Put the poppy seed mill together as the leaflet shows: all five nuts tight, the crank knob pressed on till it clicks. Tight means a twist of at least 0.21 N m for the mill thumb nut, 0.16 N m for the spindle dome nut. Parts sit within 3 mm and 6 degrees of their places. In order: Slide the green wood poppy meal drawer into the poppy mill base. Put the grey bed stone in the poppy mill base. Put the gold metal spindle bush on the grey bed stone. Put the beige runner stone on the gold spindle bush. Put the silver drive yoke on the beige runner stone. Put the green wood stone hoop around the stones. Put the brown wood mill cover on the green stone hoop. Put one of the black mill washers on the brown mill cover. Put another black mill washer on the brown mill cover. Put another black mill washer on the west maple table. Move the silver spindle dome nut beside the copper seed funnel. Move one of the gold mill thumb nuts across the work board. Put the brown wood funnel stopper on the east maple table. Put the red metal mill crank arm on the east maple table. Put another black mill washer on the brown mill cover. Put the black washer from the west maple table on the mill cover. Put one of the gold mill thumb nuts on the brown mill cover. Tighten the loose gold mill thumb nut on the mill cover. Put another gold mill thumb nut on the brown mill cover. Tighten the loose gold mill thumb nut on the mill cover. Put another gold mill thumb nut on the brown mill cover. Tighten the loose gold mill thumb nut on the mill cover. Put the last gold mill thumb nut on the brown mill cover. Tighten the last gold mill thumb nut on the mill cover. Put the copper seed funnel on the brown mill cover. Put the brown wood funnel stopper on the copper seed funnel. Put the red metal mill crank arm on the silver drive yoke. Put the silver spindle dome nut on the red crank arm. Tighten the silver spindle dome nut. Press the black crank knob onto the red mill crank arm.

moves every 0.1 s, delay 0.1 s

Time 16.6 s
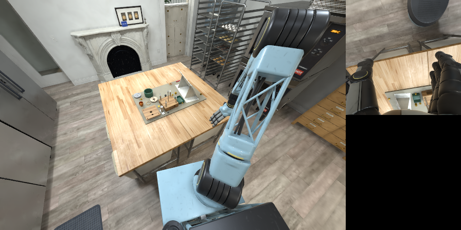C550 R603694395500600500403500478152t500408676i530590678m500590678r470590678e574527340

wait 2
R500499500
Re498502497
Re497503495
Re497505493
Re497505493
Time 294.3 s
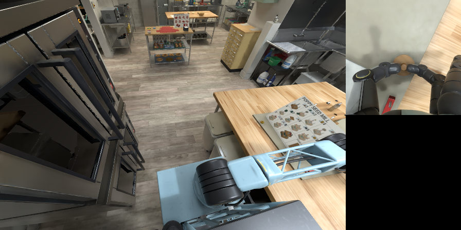C550 R787716310520598506547496412011t500482656i530622659m500517659r470625657e664611294

Ri500491506r500492506
Rt500503500i500494505m500495498r500495503
Rr500498501
R499501500
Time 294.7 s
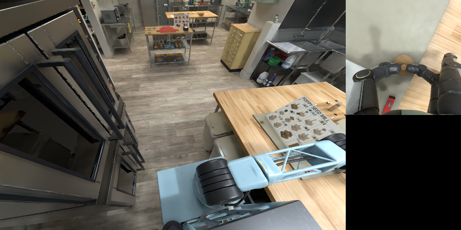C550 R787716310520598506547496412011t500483656i530608671m500517659r470607671e664611294

R499498500i500498501
R500495500i500496502m500494498r500505497
R500491500i500495503m500495498r500505497
R500488499t500501499m500498499r500506496
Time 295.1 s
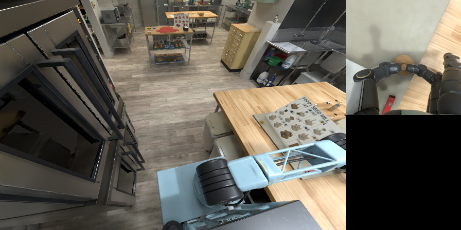C550 R787715310520598506547496412011t500483657i530606671m500516659r470603673e664610294

R500482494i500500499r500506496
R499476488i500503498r500507495
R492469483i500504497m500498499r500507495e493464497
R483464480500499500500t500501500i500504498r500505496e489450499
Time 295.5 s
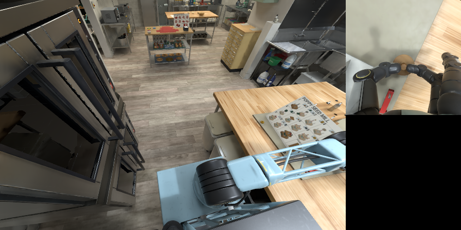C550 R787708307521598506547495412011t500482657i530604672m500517660r470610669e663605293

R473470482i500503498r500504497
R465482484500498500500t500502499i500501499m500497499
R460491488500498501500t500502499m500498499
R454491488500498501500m500497499
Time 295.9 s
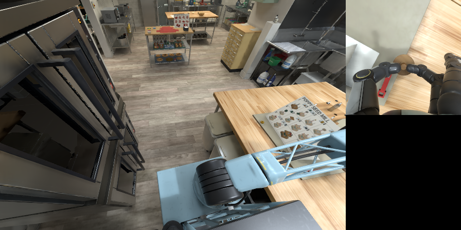C550 R777697300521597507548495413012t500482657i530608669m500517660r470613667e657582292

R448491487499498501500t500503499i500498501m500496499r500501499
R444492485499498501500i500495503m500496498r500499501
R442493486500497501500t500503498i500493504m500495498r500497502
R442493485500497501500t500504498i500492504r500497502
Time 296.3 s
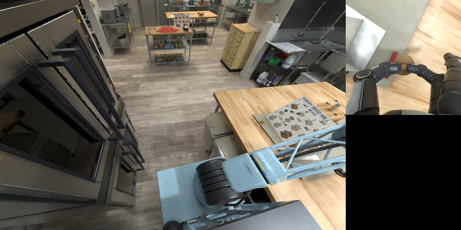C550 R755693294521597507551495414011t500483657i530606670m500517660r470612667e646560291

R441492485500497502500i500493504
R442492487500498502500i500494503m500494497r500497502
R442492488500497501500r500496502
R441493493500497501500e470468486
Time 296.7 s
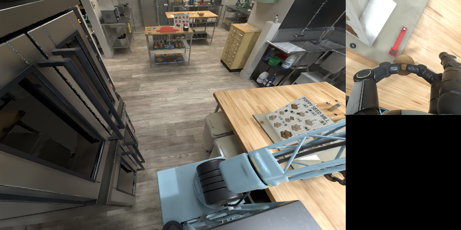C550 R730690288521597508554495416010t500483657i530597675m500517660r470609669e634543285

R441493499500496501500m500494498r500497502
R443495509500495502500r500495503
R445496520500495502500
R451497532500495501500r500498501
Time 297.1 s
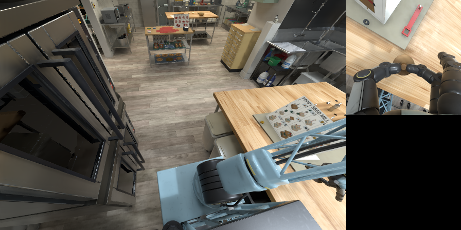C550 R705688288520597509559495420010t500483657i530596676m500516660r470605672e620530281

R457498542500494501500r500499500
R466501549500494501500i500499501m500495498r500499500
R474502554500494501500t500502499i500501500m500497499
R481503558500494501500i500506497m500498499r500501499
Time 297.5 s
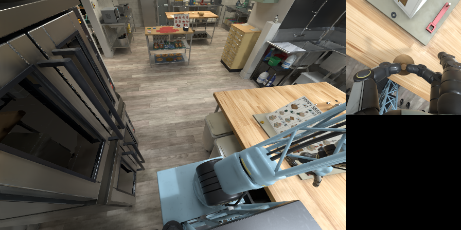C550 R687687304519598511566495425010t500483657i530595676m500516660r470601674e611523287

R486503560500494501500i500509495r500504497
R488504560500495501500i500510495r500506496
R488504559500495501500i500508496r500506497e494506532
R488503560500495500500e494507531
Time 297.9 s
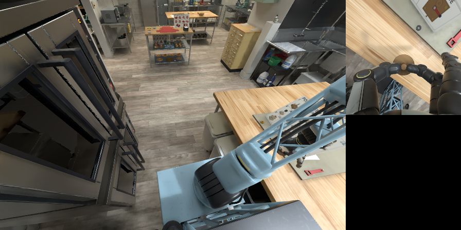C550 R680688329517598512571496430011t500483657i530604672m500517660r470604671e607525302

R489503560500495500500i500502498r500503498
R489503560501494500500
R488504559501494500500
R489503559501495499500
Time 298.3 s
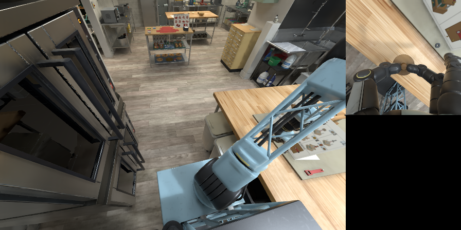C550 R675690354516598513577496436011t500483657i530608669m500517660r470608669e605528316

R488503560500495499500
R488503560500495500500
R488504559500495500500
R490504559501494500500
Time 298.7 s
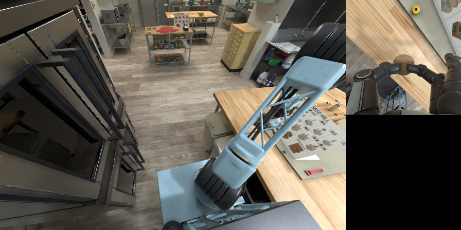C550 R670691379515598514581496442011t500483657i530609669m500517660r470609668e600533331

R491505560501494499500
R495506559501495499500i500501500m500496498e497521529
R499506559500495500500t500501499i500500501m500497498r500500501e500524528
R505508557500495500500e504528528
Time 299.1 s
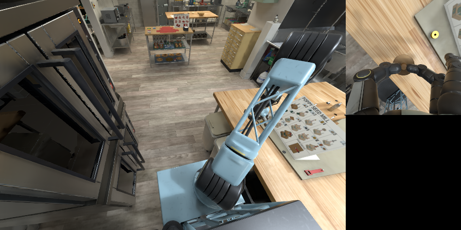C550 R667693405514598516586496449011t500483657i530609668m500517660r470609668e598541344

R508509556501495500500i500499500e506531527
R512511555501495500500t500502499i500500499m500496498e509535526
R517511553501495499500t500503499i500499500e512539525
R522513551501496499500i500495503m500495498r500499500
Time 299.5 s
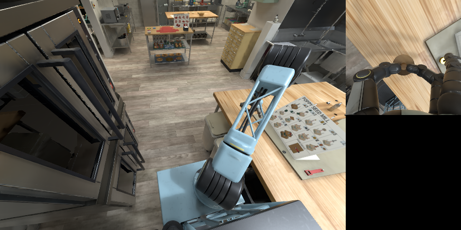C550 R670697429512598516589496455011t500483657i530608669m500517660r470609669e600555356

R526513549501496500500t500504499i500493504m500494498r500497501
R527513546501496500500t500504498i500492505m500494497r500495503
R527513543502496499500i500492504r500492504
R524514538502497499500i500493503m500494497r500492504
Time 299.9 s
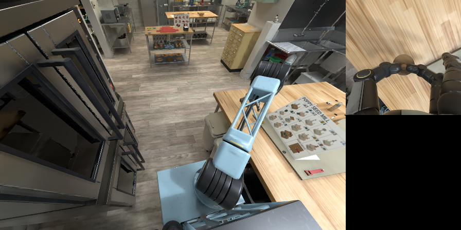C550 R680702450511598516592496461010t500483657i530602673m500516660r470606671e606575366

R521515532502497499500r500494503
R518517528r500494503
R512519519501498500500
R506520509
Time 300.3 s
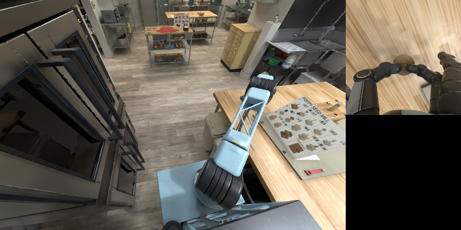C550 R689709465511598518593496465010t500483657i530595676m500516660r470598675e612598371

R503513502
R502505500t500502499m500496499
Ri500504498m500498499r500505498
Ri500509496r500509496
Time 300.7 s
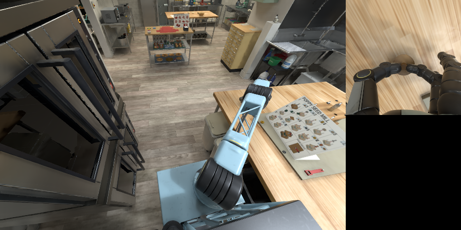C550 R691715468511598518594496466010t500483657i530595676m500516660r470595676e614607372

Ri500510495m500497499r500510494
Ri500509496r500508495
hold
Rt500501499i500503498r500504498
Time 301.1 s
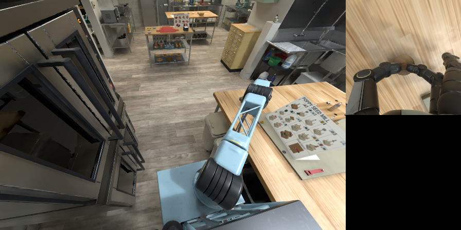C550 R691715468511598518594496466011t500483657i530605671m500517660r470605671e614606372

hold
hold
R499504500
R499509500
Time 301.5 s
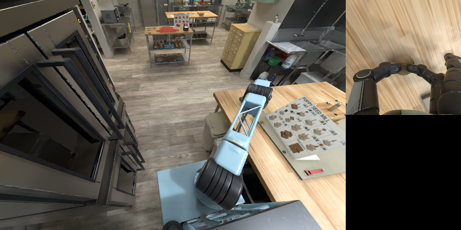C550 R691715468511598518594496466011t500483657i530608669m500517660r470609669e614606372

R499511500
R500508500
R500504500
hold
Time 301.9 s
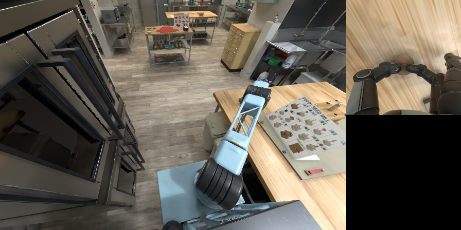C550 R691719468511598518594496466011t500483657i530608669m500517660r470609669e614609373

hold
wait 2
R500501500
hold
hold
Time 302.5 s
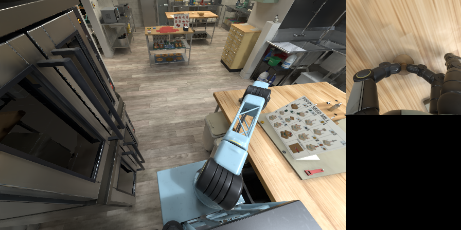C550 R691719468511598518594496466011t500483657i530608669m500517660r470609669e615609373

hold
hold
R500501500
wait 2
Rt500501500i500501500
Ri500501500m500499500
Rt500499500i500499500m500501500
hold
Rt500499500m500501500
Rt500498500m500502500
Rt500496500i500501500m500504500
Rt500491501i500506497m500508500r500505497
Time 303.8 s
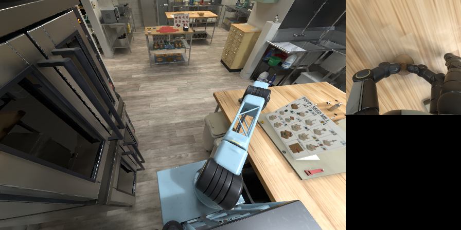C550 R691719468511598518594496466013t500482657i530608669m500518660r470609669e615610373

Rt500488502i500510494m500510500r500510493
Rt500489502i500511492m500509500r500511491
R499501500t500491501i500509493m500502500r500509492
Rt500493501i500506494m500498500r500507494
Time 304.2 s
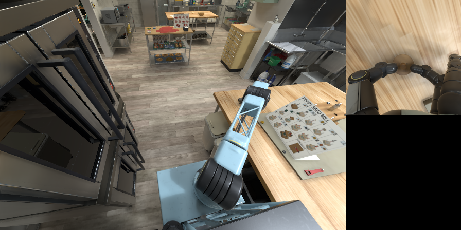C550 R691719468511598518594496466031t500473657i530618663m500528660r470617663e615610373

Ri500504496
Rt500502501m500499500
Rt500506500i500501499m500497498r500495504
Rt500508500i500497502m500495498r500493506
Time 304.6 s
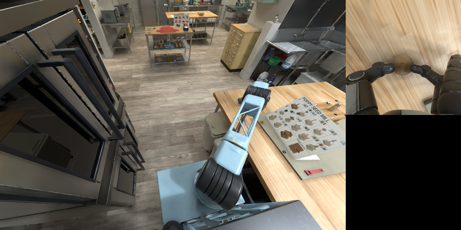C550 R691719468511598518594496466034t500469657i530620661m500526660r470624657e615610373

Rt500506499i500494505r500492506
R500500500i500494505m500498499r500492506
R500493500t500497502i500506495m500503502r500507494
R500484499t500495502
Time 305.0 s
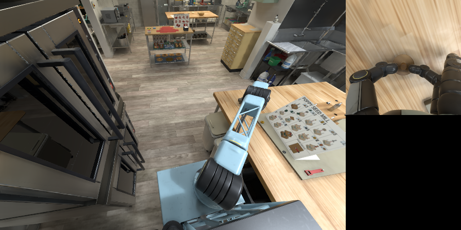C550 R691719468511598518594496466023t500476656i530612667m500522658r470616664e615610373

R498471496500501499500t500496501i500508494
R495463491499502500500i500508493
R488464481498503501500
R482474469497505502500
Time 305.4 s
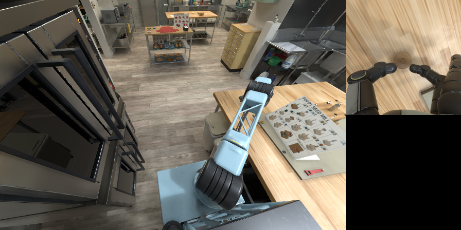C550 R690709466511598518593496464030t500472658i530621660m500525660r470624657e613599372

R478480460496506502500
R475483454495507502500
R475485449495508502500
R476487446495508503500
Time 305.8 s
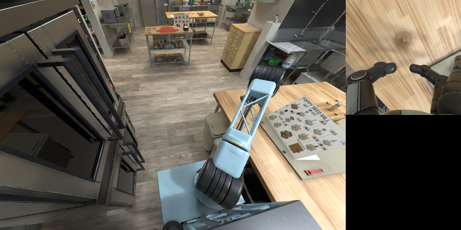C550 R681700450511599513590496457030t500472658i530625657m500525660r470625657e605576367

R481488444495508504500
R487490443494508504500
R492492441494509503500
R497493441495509503500
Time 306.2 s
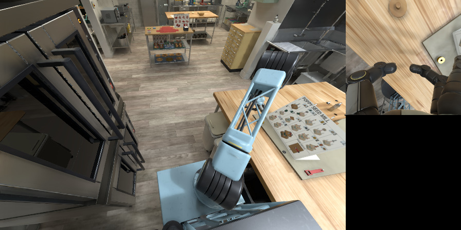C550 R673694427508599507584497447030t500472658i530625657m500525660r470625657e599558359

R502494440496509503500
R507496440496509504500
R510498440496509504500
R513499441496509503500
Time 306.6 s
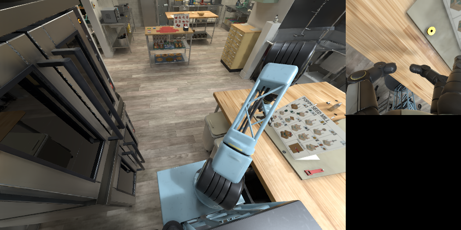C550 R673692401505600501577497436030t500472658i530625657m500525660r470625657e598548351

R514499441497509503500
R514499441497509503500
R514499441497509503500
R514499442497509503500
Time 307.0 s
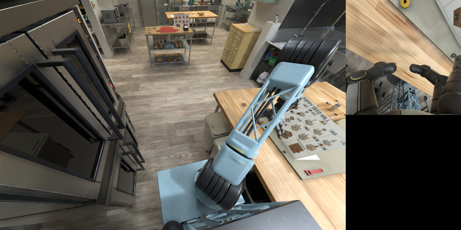C550 R678692376500600497568497426030t500472658i530625657m500525660r470625657e603543342

R514499441497509504500
R514499441497509504500
R514499441498509503500e517497478
R513499441498509503500e517497477
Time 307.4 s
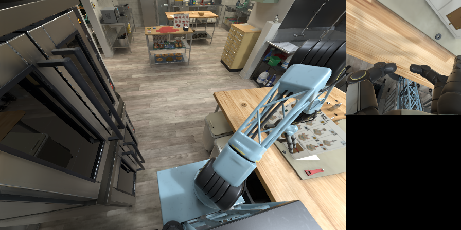C550 R684691351495600493557498418030t500472658i530625657m500525660r470625657e609541334

R514498440498509503500e517500478
R514499441498509504500e517502479
R514499442498509504500e519503479
R515499442498509503500e519504479
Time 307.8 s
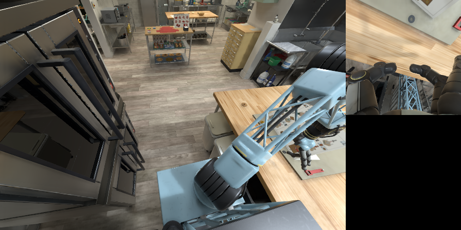C550 R689691326489599492546498411030t500472658i530625657m500525660r470625657e616541324

R517500443498509503500e521507479
R521502445498509504500
R527504451499509503500
R534506459499509503500
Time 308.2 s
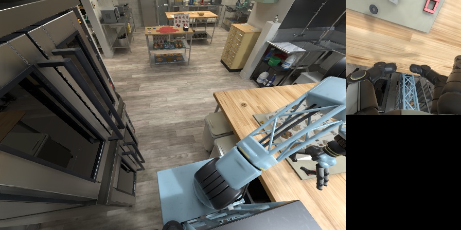C550 R697691302483598492533498406030t500472658i530625657m500525660r470625657e626544315

R539508469499508503500
R543512482499506502500
R545514494499505501500
R544513503500504501500
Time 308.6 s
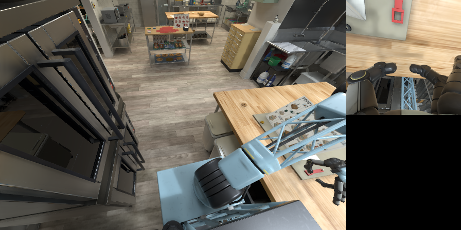C550 R712694289478597493522498403030t500472658i530625657m500525660r470625657e639556309

R543513508500503501500
R543514510500503500500
R541515512500503500500
R537514514
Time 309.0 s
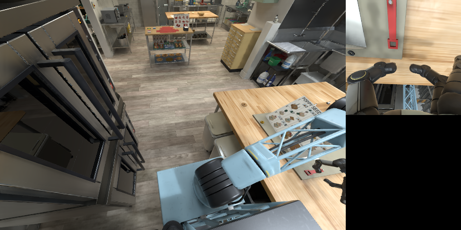C550 R731700291475597494517498401030t500472658i530625657m500525660r470625657e650575308

R530514515
R521512515501501499500
R512508511
R505503505
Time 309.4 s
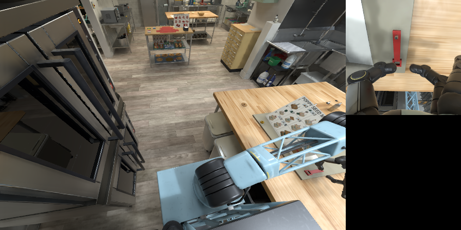C550 R744706297474596494515498401030t500472658i530625657m500525660r470625657e657592306

hold
hold
hold
hold
